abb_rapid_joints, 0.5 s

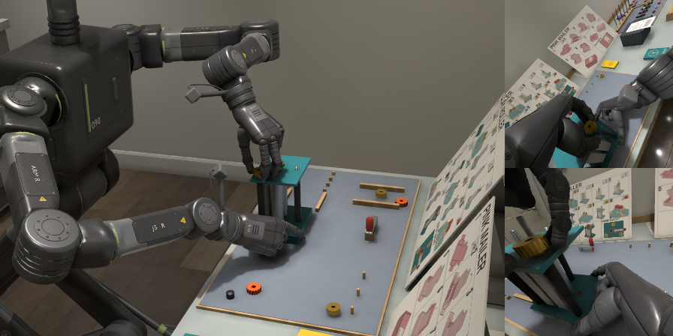R joints 64 49 -87 109 29 -24 105, 490 -47 26, -1 76 -64, 100 1 0, 67, tips 15 -8 124, 16 102 125, 6 45 63, -10 43 56, -22 42 51. L joints 94 21 -83 110 60 -78 62, 456 -42 168, 0 0 -100, -88 48 0, 27, tips 17 -25 124, 24 -68 125, 6 -67 125, -10 -40 59, -22 -40 54. Torso joints 251. Base. Camera 896 -1253 821, -31 84 -45, 94 32 -6
T_ROB_R: MoveAbsJ [64.4,49.0,-87.2,108.7,28.6,-23.7,104.9], vmax, fine, tool0;
T_ROB_R: g_MoveTo 66.6;
T_ROB_R: Set_thumb [15.4,-8.3,124.0];
T_ROB_R: Set_index [15.6,101.6,124.7];
T_ROB_R: Set_middle [6.2,45.1,62.8];
T_ROB_R: Set_ring [-9.8,42.6,55.8];
T_ROB_R: Set_little [-21.8,42.1,50.7];
T_ROB_L: MoveAbsJ [94.5,21.0,-83.4,109.8,60.1,-77.8,61.8], vmax, fine, tool0;
T_ROB_L: g_MoveTo 27.4;
T_ROB_L: Set_thumb [17.2,-25.2,124.4];
T_ROB_L: Set_index [24.4,-68.1,125.5];
T_ROB_L: Set_middle [6.4,-67.0,125.1];
T_ROB_L: Set_ring [-9.7,-40.2,59.1];
T_ROB_L: Set_little [-21.7,-39.6,53.6];
Set_torso [250.7];
Set_base [0.0,0.0,0.0];

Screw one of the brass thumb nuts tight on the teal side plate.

T_ROB_R: MoveAbsJ [64.3,48.8,-87.2,108.5,28.6,-23.7,104.9], vmax, fine, tool0;
T_ROB_R: g_MoveTo 52.0;
T_ROB_R: Set_thumb [14.9,17.7,126.8];
T_ROB_R: Set_index [16.0,76.7,128.4];
T_ROB_R: Set_middle [6.3,44.3,63.5];
T_ROB_R: Set_ring [-10.0,42.9,55.8];
T_ROB_R: Set_little [-21.1,41.3,51.2];
T_ROB_L: MoveAbsJ [98.3,10.0,-87.4,105.4,57.9,-100.1,99.5], vmax, fine, tool0;
T_ROB_L: g_MoveTo 5.3;
T_ROB_L: Set_thumb [16.0,-31.6,123.6];
T_ROB_L: Set_index [23.7,-63.0,124.6];
T_ROB_L: Set_middle [6.5,-62.3,124.5];
T_ROB_L: Set_ring [-9.7,-40.2,66.1];
T_ROB_L: Set_little [-20.7,-38.6,59.6];
Set_base [0.1,-0.1,0.0];
